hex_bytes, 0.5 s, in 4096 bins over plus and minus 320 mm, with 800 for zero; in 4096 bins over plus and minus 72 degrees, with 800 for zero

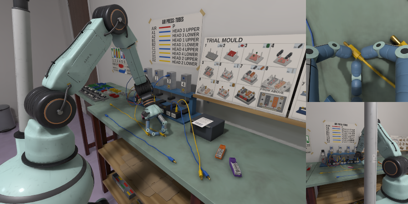R 33 432 740, 36 82 -44, -51 57 64, 19, tips 0 -18 133, 15 7 132, -16 8 132. Base. Camera 438, -1 34 94, 100 2 0

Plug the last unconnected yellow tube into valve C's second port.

800800800800800800F1580080D8007D27E38008257E67FD800800800
